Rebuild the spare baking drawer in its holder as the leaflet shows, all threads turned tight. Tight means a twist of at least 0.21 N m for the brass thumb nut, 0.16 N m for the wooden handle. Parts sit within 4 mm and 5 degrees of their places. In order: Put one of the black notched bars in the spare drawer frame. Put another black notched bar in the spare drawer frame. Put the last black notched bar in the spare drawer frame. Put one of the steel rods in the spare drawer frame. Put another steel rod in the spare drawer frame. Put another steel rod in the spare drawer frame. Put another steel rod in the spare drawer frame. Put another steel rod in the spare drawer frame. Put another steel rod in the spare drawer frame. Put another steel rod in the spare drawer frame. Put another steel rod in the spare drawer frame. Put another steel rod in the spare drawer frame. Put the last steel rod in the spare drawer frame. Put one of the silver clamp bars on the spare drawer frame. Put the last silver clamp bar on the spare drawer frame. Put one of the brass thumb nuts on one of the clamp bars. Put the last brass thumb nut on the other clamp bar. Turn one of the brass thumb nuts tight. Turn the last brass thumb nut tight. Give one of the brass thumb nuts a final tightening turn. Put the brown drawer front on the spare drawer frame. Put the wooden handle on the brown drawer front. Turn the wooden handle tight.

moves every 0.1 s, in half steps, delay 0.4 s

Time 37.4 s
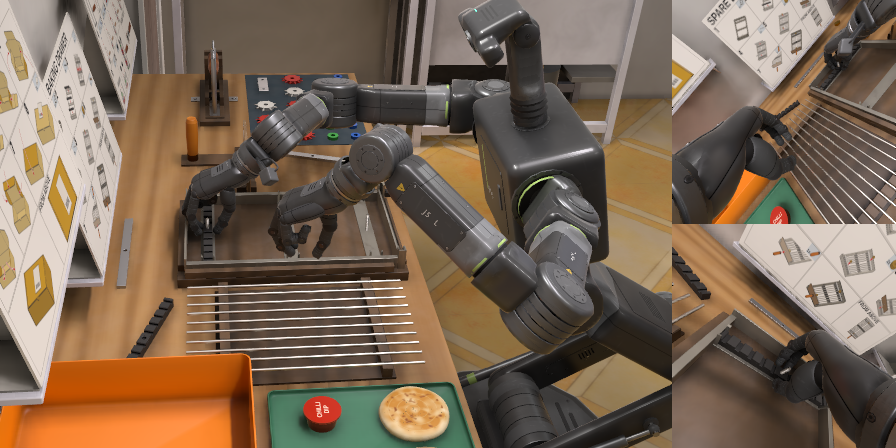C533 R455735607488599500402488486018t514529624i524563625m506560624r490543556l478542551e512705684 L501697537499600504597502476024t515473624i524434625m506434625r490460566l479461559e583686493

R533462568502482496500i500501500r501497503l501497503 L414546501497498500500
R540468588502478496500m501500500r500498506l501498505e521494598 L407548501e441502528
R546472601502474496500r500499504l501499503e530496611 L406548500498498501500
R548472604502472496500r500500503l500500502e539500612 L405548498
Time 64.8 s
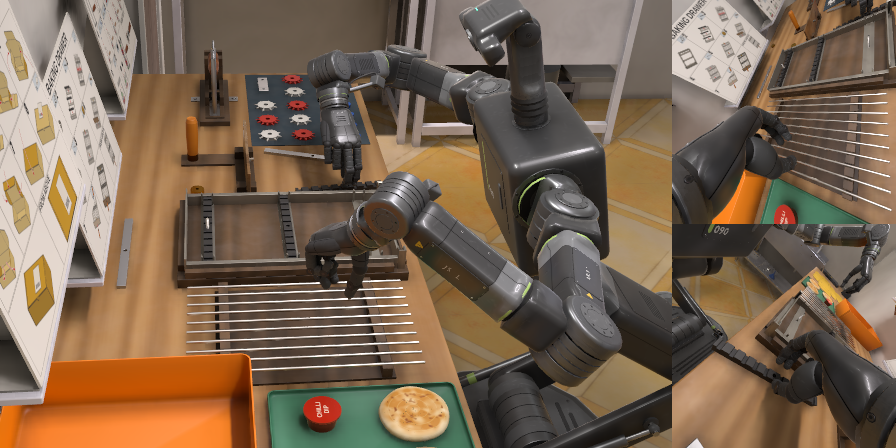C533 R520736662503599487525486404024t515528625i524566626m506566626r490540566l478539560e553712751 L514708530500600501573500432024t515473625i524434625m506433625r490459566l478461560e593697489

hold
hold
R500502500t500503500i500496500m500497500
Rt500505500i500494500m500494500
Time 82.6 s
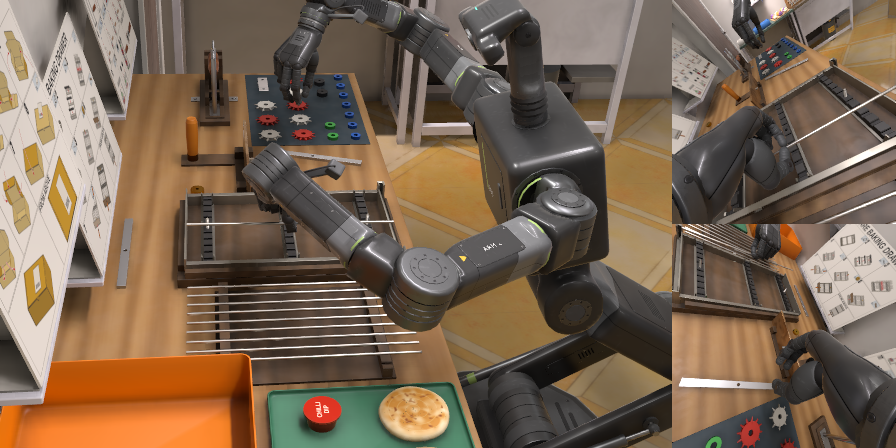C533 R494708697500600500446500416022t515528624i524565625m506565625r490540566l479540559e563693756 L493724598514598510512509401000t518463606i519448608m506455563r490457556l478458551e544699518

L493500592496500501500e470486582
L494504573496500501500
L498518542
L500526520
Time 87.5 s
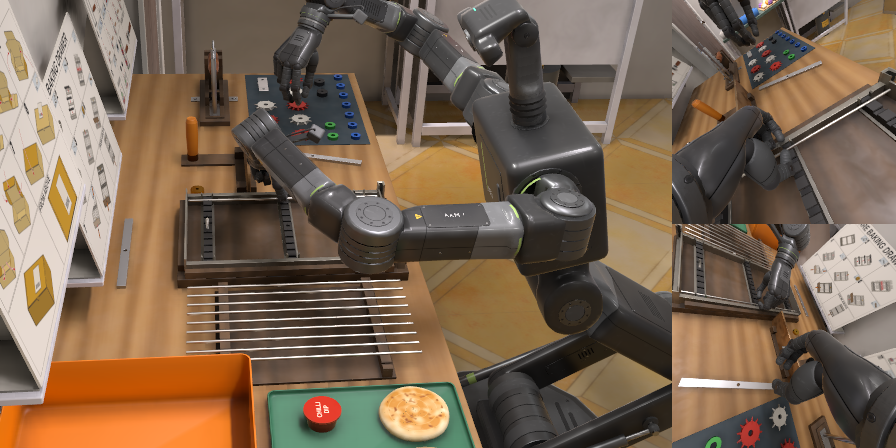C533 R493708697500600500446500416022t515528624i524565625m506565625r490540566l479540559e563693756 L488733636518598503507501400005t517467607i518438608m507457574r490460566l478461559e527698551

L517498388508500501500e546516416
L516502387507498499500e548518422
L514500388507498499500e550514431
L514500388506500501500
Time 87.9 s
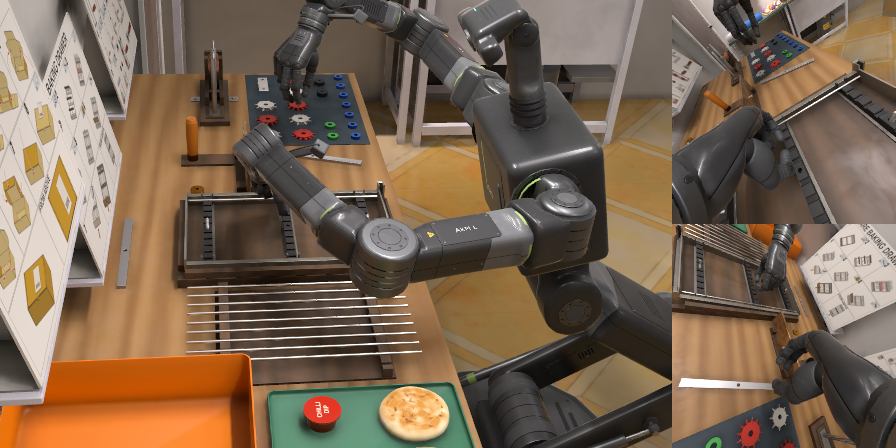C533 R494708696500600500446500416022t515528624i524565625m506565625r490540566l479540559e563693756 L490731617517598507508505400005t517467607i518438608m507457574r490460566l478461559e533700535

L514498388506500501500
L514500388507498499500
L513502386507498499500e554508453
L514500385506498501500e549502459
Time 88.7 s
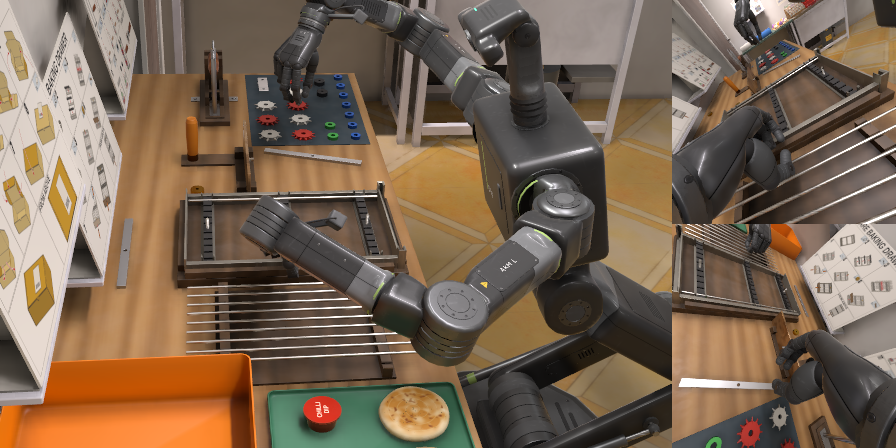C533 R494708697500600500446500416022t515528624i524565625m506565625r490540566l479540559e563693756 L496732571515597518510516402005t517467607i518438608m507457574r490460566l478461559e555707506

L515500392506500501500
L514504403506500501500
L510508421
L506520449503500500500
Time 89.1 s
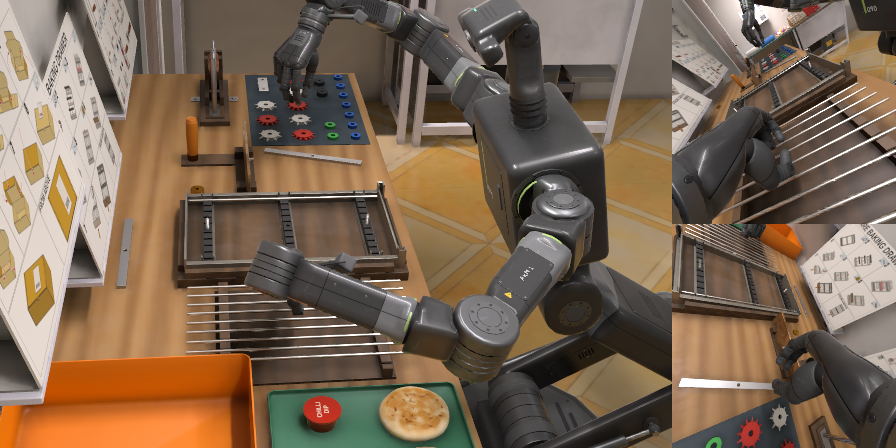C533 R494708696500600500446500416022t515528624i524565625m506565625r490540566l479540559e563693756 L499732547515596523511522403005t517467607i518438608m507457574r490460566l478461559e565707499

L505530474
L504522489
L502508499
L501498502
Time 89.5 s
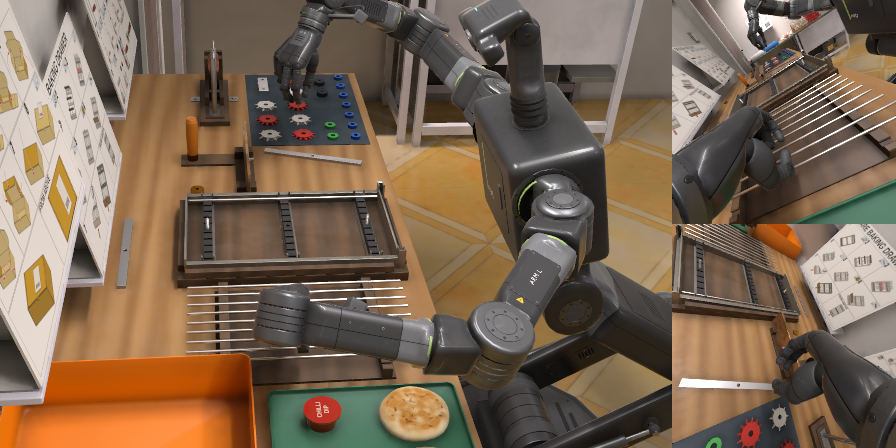C533 R494708696500600500446500416022t515528624i524565625m506565625r490540566l479540559e563693756 L501733527514595527512526404005t517467607i518438608m507457574r490460566l478461559e569708497

hold
hold
hold
L501498502
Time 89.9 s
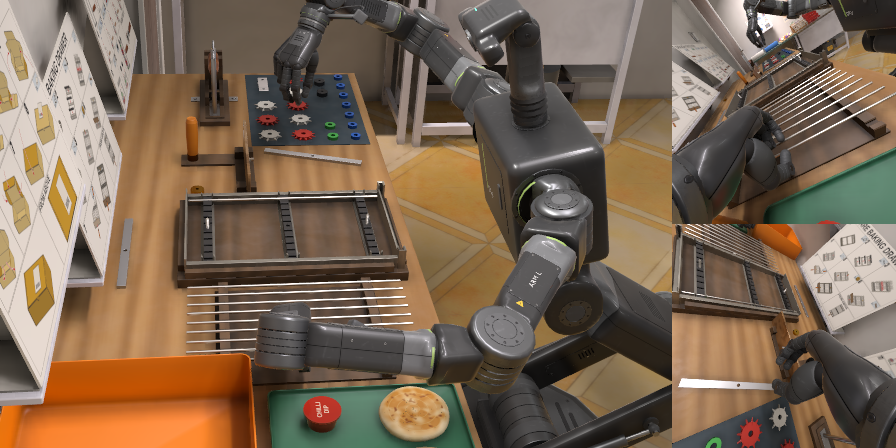C533 R494708696500600500446500416022t515528624i524565625m506565625r490540566l479540559e563693756 L502737523514595528512527404005t517467607i518438608m507457574r490460566l478461559e569709497

hold
L501498504
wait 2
L502498499
hold
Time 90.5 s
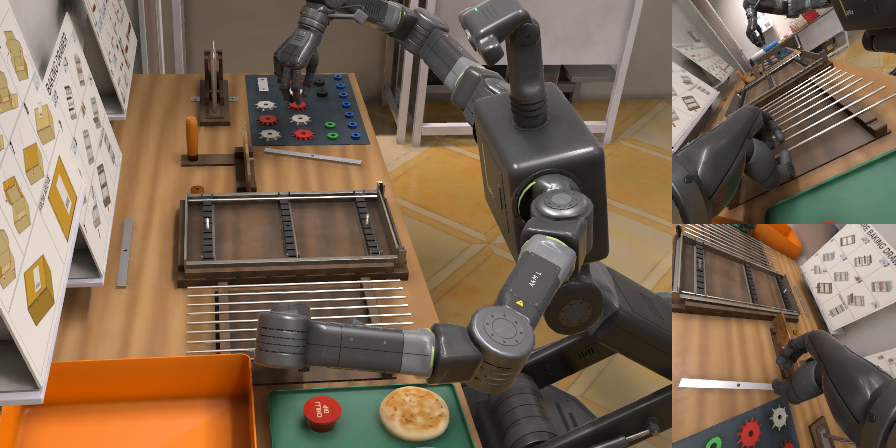C533 R494708696500600500446500416022t515528624i524565625m506565625r490540566l479540559e563693756 L502737524514595528512526404005t517467607i518438608m507457574r490460566l478461559e569709497

L504506502498498501500
L506514505
L508520507e511502494
L505518506
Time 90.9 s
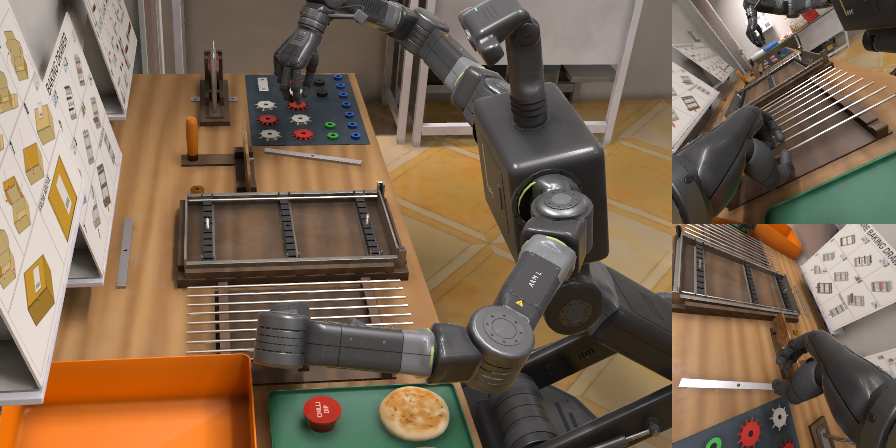C533 R494708696500600500446500416022t515528624i524565625m506565625r490540566l479540559e563693756 L502738524514595528512526404005t517467607i518438608m507457574r490460566l478461559e569709497

L504510505
hold
hold
hold
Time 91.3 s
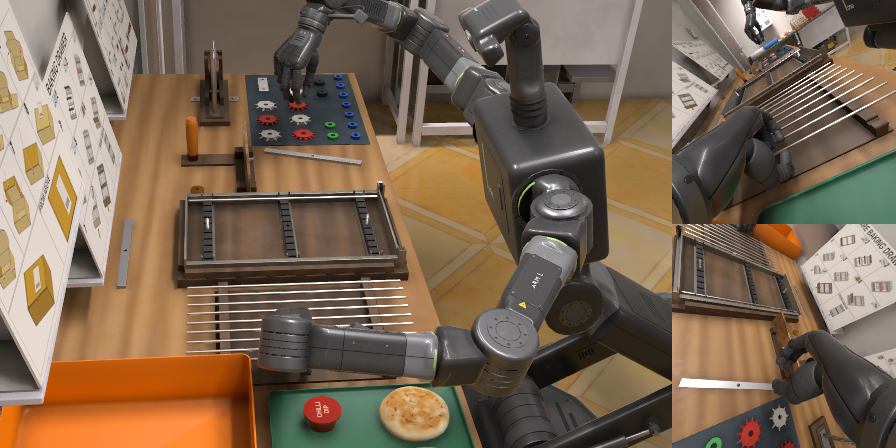C533 R494708696500600500446500416022t515528624i524565625m506565625r490540566l479540559e563693756 L503741525513595527512526404005t517467607i518438608m507457574r490460566l478461559e571710497

Lt500495500i500505500
hold
Li501505500
Li501505500
Lt500504500i501505500
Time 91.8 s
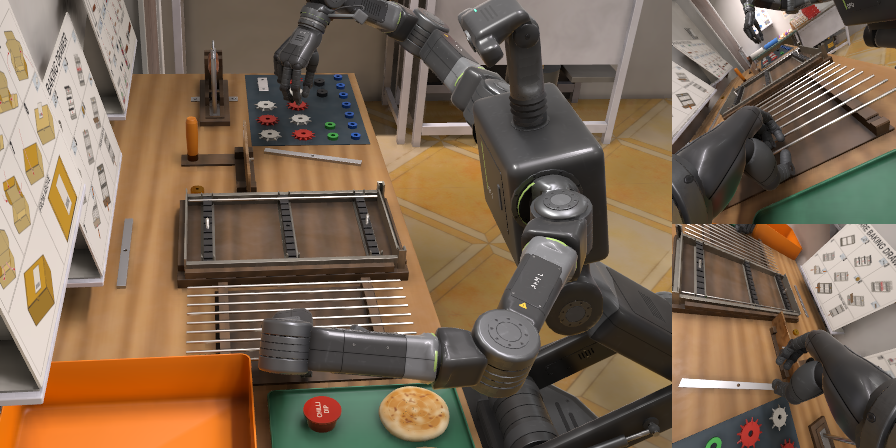C533 R494708696500600500446500416022t515528624i524565625m506565625r490540566l479540559e563693756 L503742525513595527512526404005t517467607i518438608m507457574r490460566l478461559e571710496

Li500505500
Lt500501499i500501499
Lt500496498i500501498m500500497r500500497l501499498
Lt501495498i501502498l501499497
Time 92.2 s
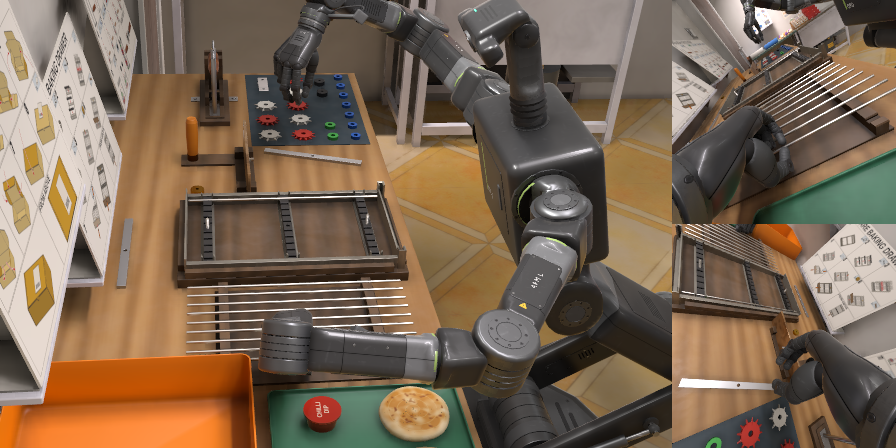C533 R494708696500600500446500416022t515528624i524565625m506565625r490540566l479540559e563693756 L503742525513595527512526404000t517463607i519445608m507457574r490460566l478461559e571710496

Lt501495498i501503498m500500497r500500497
L502488499t500497499i500502499m500500497r500500497l501500498
L503468500i500503499m500500497r500500497l500500498
L503452500t500497499m500500497l500500498
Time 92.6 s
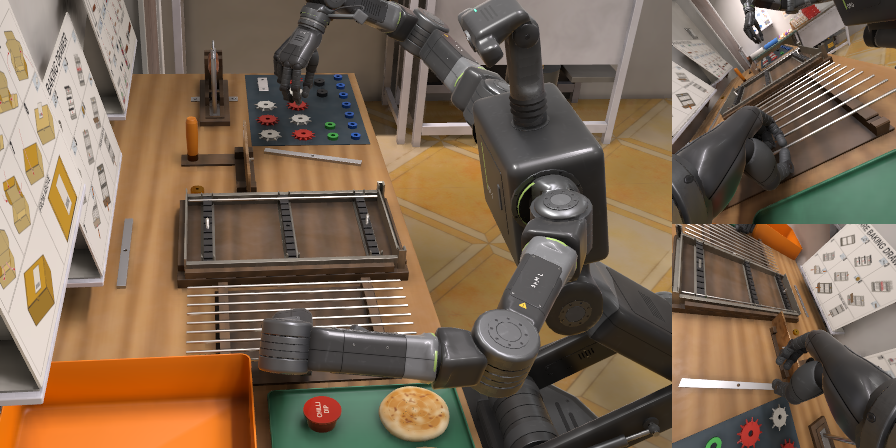C533 R494708696500600500446500416022t515528624i524565625m506565625r490540566l479540559e563693756 L503742525513595527512526404000t517464606i519448607m507457573r490460565l479461558e571710496

L503444500i501504498m500500497r500500497l500500498
L501442507t501496499m500500497l500499498
L499438521i501504498m500500497r500499497l500499498
L497450545497500500500m500500497l500499498
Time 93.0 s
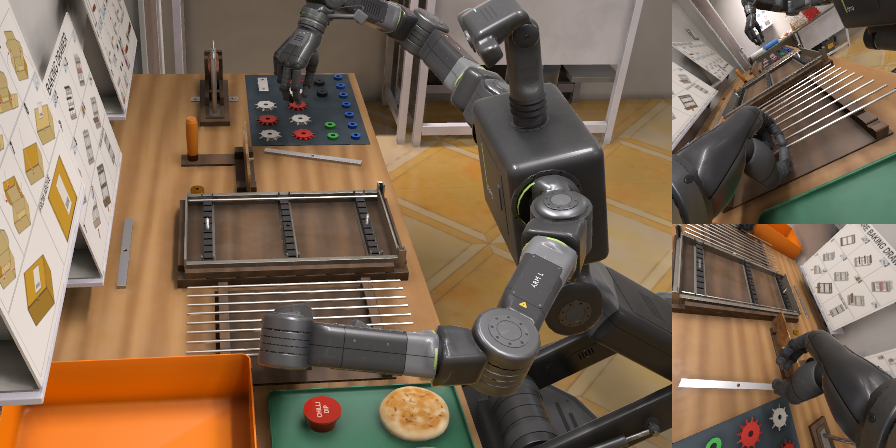C533 R494708696500600500446500416022t515528624i524565625m506565625r490540566l479540559e563693756 L503738525513595527512526404000t518463605i519448607m507456569r490460561l479460555e571709496

L494472571494500499500t500496498r500499498e488486507
L491490593493500501500e482488509
L490496604493500501500m500499499r499499499l500499499
L489498610493500501500
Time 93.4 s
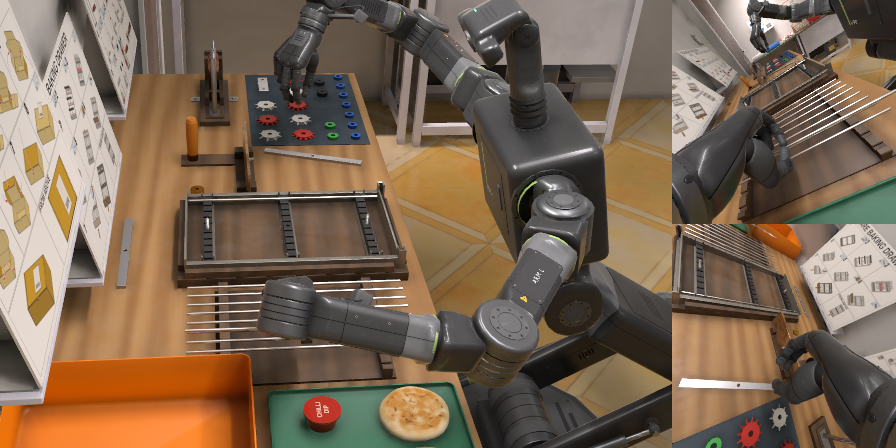C533 R494708696500600500446500416022t515528624i524565625m506565625r490540566l479540559e563693756 L502726528513595527512526404000t518463606i520448608m507456565r490459558l479460553e569706497

L489498613493500501500
L490498614493498501500m500499499r500499499
L489498613493498501500e453490534
L489498610493500501500e452486540
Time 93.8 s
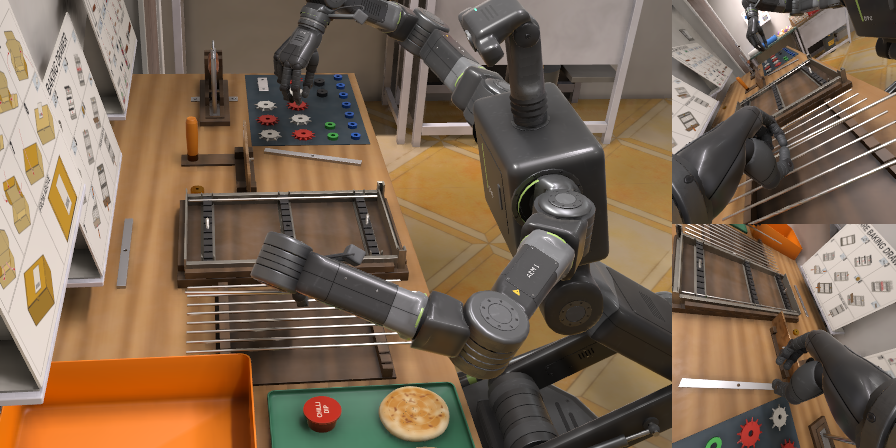C533 R494708696500600500446500416022t515528624i524565625m506565625r490540566l479540559e563693756 L500724547513597522512520403000t518463606i520448608m507456563r490458557l478459551e566704499

L489498610493500501500e446486547
L489498613493500501500e443488554
L489500613493500501500e444488561
L489496610493500501500e446484567
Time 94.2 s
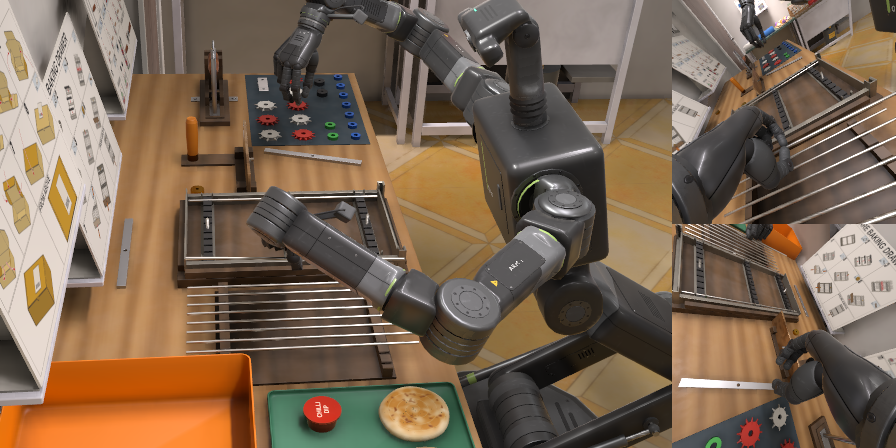C533 R494708696500600500446500416022t515528624i524565625m506565625r490540566l479540559e563693756 L497725571514598516513514402000t518463606i520448608m507455562r490457556l478458551e557703505

L491496609493498501500e448482571
L491498609493498501500e449482578
L489498610493500501500e452482585
L490498601496500501500e459482585
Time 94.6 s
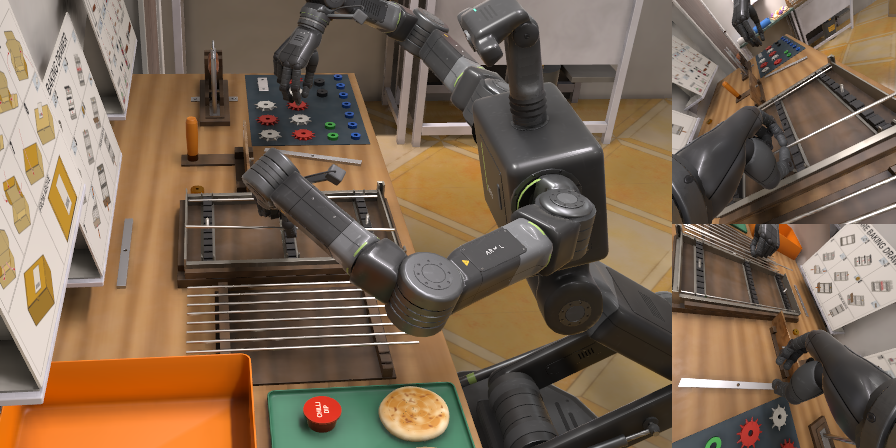C533 R493708697500600500446500416022t515528624i524565625m506565625r490540566l479540559e563693756 L493725594514598510512508401000t518463606i520448608m507455562r490457556l478458551e545700516

L493502589496500501500
L495508565496500501500
L498522537t500496499i500505497
L500524513
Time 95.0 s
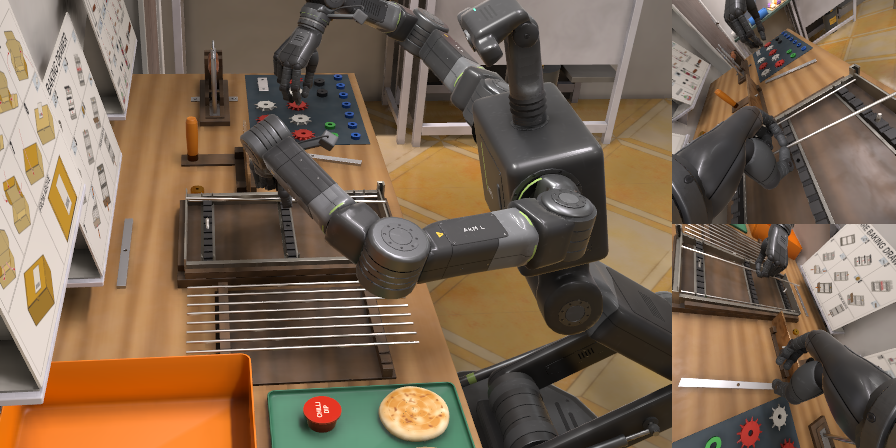C533 R493708697500600500446500416022t515528624i524565625m506565625r490540566l479540559e563693756 L491725617515599504513502401000t518463606i520448608m507455562r490457556l478458551e534696532

L501514502
hold
hold
hold
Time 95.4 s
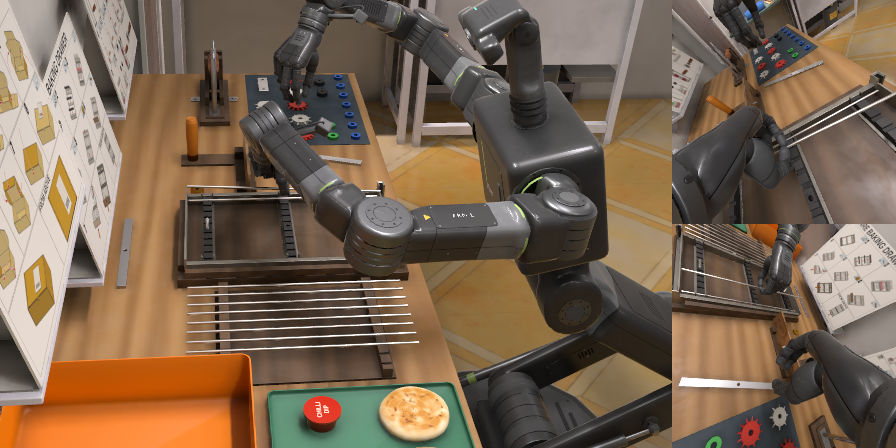C533 R494708697500600500446500416022t515528624i524565625m506565625r490540566l479540559e563693756 L489728629515599501513500401000t517463606i519448608m507455562r490457556l478458551e529695544

hold
hold
hold
hold
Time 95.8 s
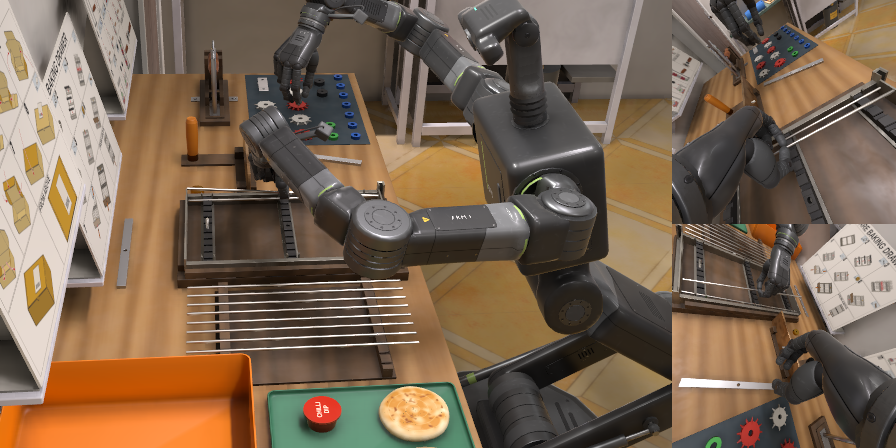C533 R494708697500600500446500416022t515528624i524565625m506565625r490540566l479540559e563693756 L489730630515599502513500401000t517462607i519448608m507455562r490457556l478458551e529696544

hold
L503496498
hold
hold
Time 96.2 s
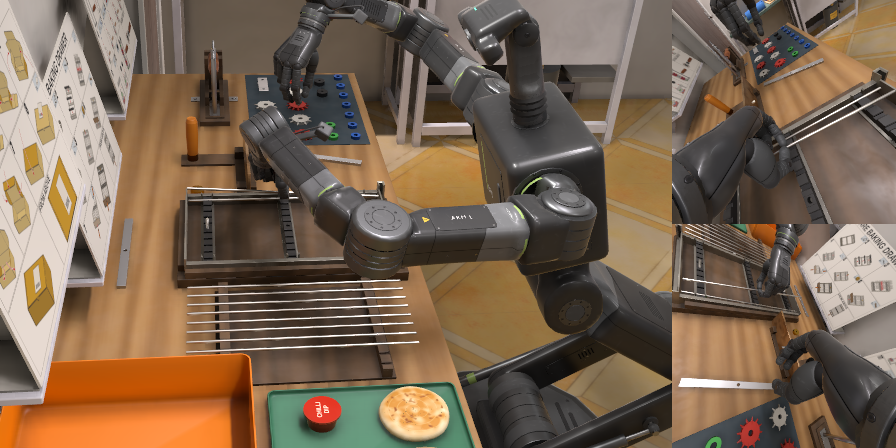C533 R494708697500600500446500416022t515528624i524565625m506565625r490540566l479540559e563693756 L489730630515599502513500401000t517462607i519448608m507455562r490457556l478458551e529696544

hold
L502506506500502497500
L503514513501506492500
L503520513501506492500
L502522506
L503524500
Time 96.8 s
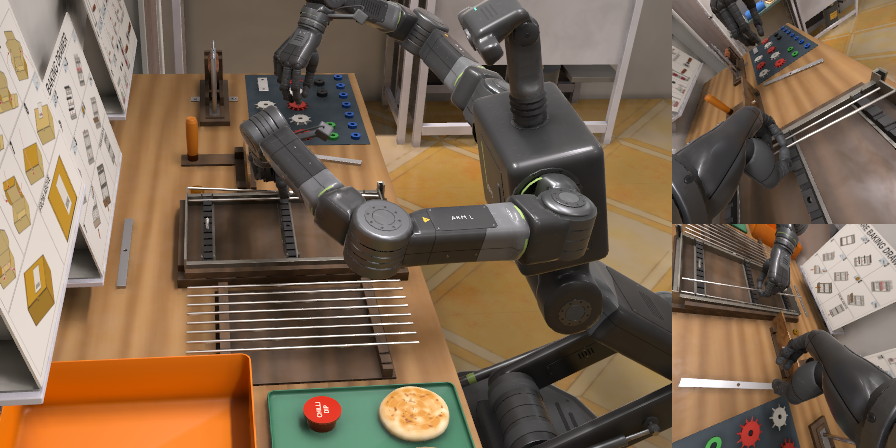C533 R494708697500600500446500416022t515528624i524565625m506565625r490540566l479540559e563693756 L489729629515599502513500401000t517462607i519448608m507455562r490457556l478458551e529696544

L503520498502500499500
L502510499
L502502499t500498499i501504497
Lt500499500i500501499
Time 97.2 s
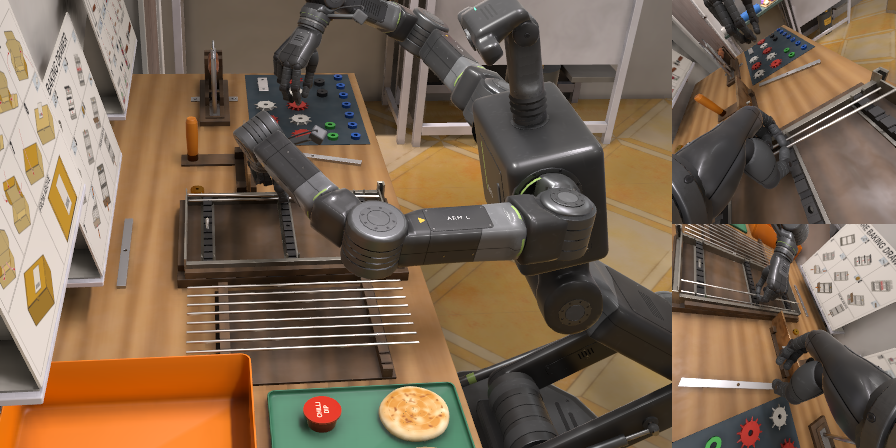C533 R493708697500600500446500416022t515528624i524565625m506565625r490540566l479540559e563693756 L489734632519598502510500400000t517462607i519448608m507455562r490457556l478458551e528699548

Lt500501500i500499500
Lt500502500
Lt500503500i500498500
Lt500503500i500497500
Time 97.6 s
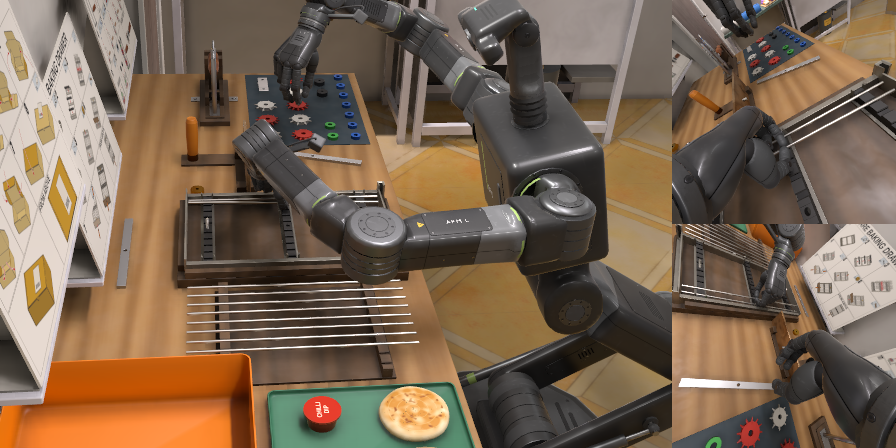C533 R494708697500600500446500416022t515528624i524565625m506565625r490540566l479540559e563693756 L489737632520598503510501400000t517462607i519448608m507455562r490457556l478458551e528702548

Lt500506502i499493500m500501502r500501501l500501501
Lt500505501i499493500m500501505r500503503
Lt500505502m500501506r500502506l501502505
Lt500503500m500500506l501501504
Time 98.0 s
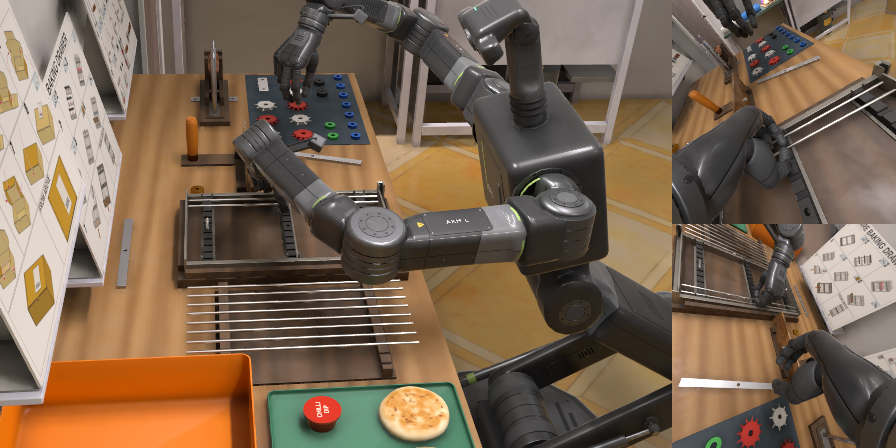C533 R494708697500600500446500416022t515528624i524565625m506565625r490540566l479540559e563693756 L489737632520598503510501400000t517464606i519447608m507455562r490457556l478458551e528702547

Lm499500506r500500503l501502504
Lt500502499m499500505r500500502l501502503
Lm500501504r500500502l501501503
Lm500500502r500500502
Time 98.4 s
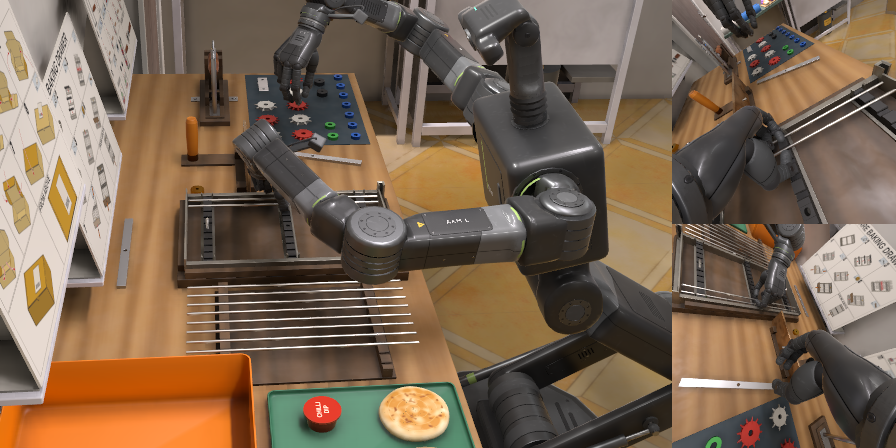C533 R494708697500600500446500416022t515528624i524565625m506565625r490540566l479540559e563693756 L489736632520598503510501400006t517469607i518439608m507456567r490460559l478460552e528701547

Lt500499500i500501499r500500503l500499502
Lt500497499i500503498r500500501l500499501
Lt501495499i501505498m500500497r500499498l500499498
L502494499r500500497
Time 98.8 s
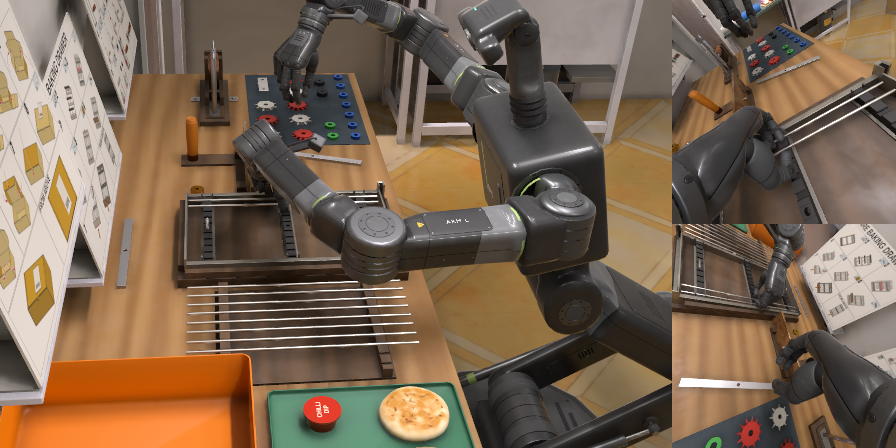C533 R494708697500600500446500416022t515528624i524565625m506565625r490540566l479540559e563693756 L489737632520598502510501400008t517471606i518438608m506457573r490460563l479462558e528702547

L499480498t500500501i500499501m500500501r500500502l500500501e498484507
L496462498t499501501i499497501r500500502l500500502
L496456495t499501501r500500502
L500460490r500500501l500500501
L504474472501500502500
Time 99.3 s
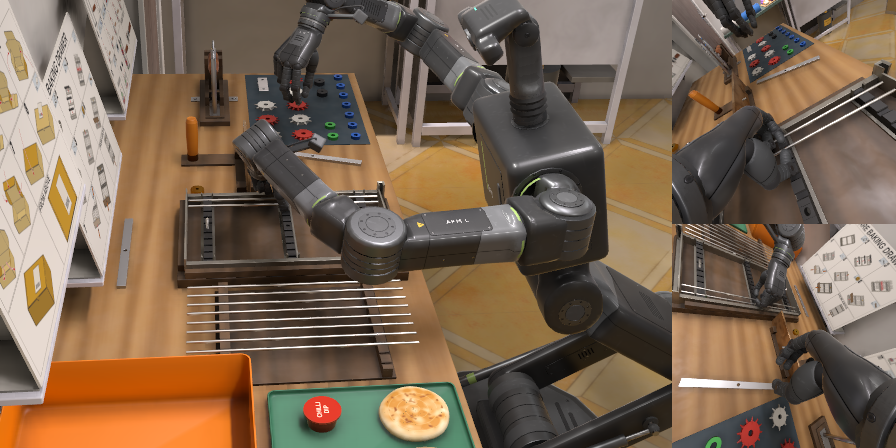C533 R494708697500600500446500416022t515528624i524565625m506565625r490540566l479540559e563693756 L489737632520598502510501400002t518467605i519442606m506456571r490459563l479461557e528701547

L506486449504500502500
L510494421506500501500e521508436
L512496402507500502500e532512417
L515498392507498502500e539516414
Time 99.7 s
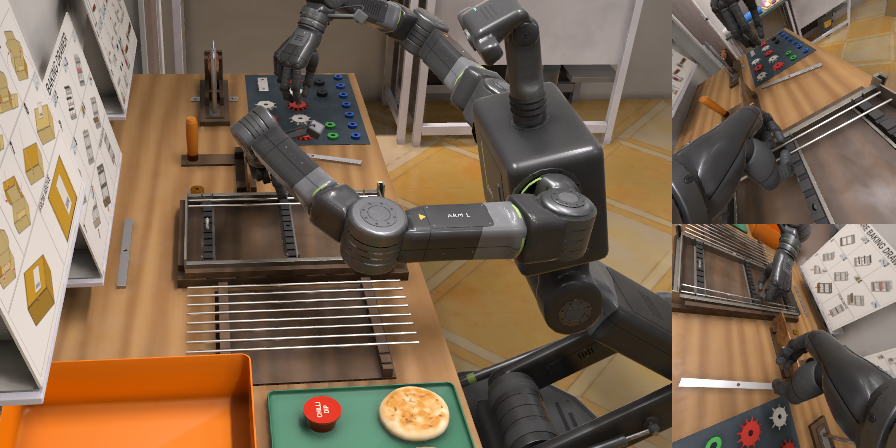C533 R494708697500600500446500416022t515528624i524565625m506565625r490540566l479540559e563693756 L488729631520598503509501400005t517467606i518439607m506456574r490460565l479461559e528697548

L515500389508498501500e545520414
L515498389508500501500e545516424
L514498391507500499500e548518432
L512496389506500501500e551514438
